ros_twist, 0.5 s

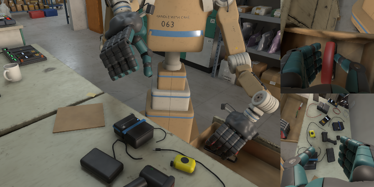R 725 -166 460, 58 27 -77, 73 -59 34, 84, tips 0 -57 181, 43 54 184, 14 54 184, -14 54 184, -43 54 184. L 602 193 47, 10 -54 -83, -83 41 -37, 42, tips 0 37 181, 43 -31 183, 14 -31 183, -14 -31 183, -43 -31 183. Camera 1321 -104 723, -86 -7 -51, -8 100 0

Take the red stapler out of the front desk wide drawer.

right_twist: {linear: {x: 0.000, y: 0.000, z: 0.000}, angular: {x: 0.00, y: 0.00, z: 0.00}}
right_gripper: {position: 0.085}
right_thumb: {thumb_x: 0.000, thumb_y: 0.000, thumb_z: 0.000}
right_index: {index_x: 0.000, index_y: 0.000, index_z: 0.000}
right_middle: {middle_x: 0.000, middle_y: 0.000, middle_z: 0.000}
right_ring: {ring_x: 0.000, ring_y: 0.000, ring_z: 0.000}
right_little: {little_x: 0.000, little_y: 0.000, little_z: 0.000}
left_twist: {linear: {x: 0.007, y: 0.009, z: 0.084}, angular: {x: 0.00, y: 0.00, z: 0.00}}
left_gripper: {position: 0.013}
left_thumb: {thumb_x: 0.000, thumb_y: -0.024, thumb_z: -0.009}
left_index: {index_x: 0.000, index_y: 0.010, index_z: -0.003}
left_middle: {middle_x: 0.000, middle_y: 0.009, middle_z: -0.003}
left_ring: {ring_x: 0.000, ring_y: 0.009, ring_z: -0.003}
left_little: {little_x: 0.000, little_y: 0.010, little_z: -0.003}
